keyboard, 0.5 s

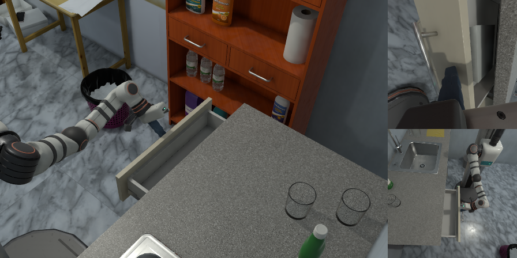R -86 1192 1073, 60 72 -34, 63 -69 -36, 0. Camera 2035, 2 73 68, 100 -2 0

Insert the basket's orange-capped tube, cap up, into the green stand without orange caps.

> d71 f5 s58 k10 q3 l18
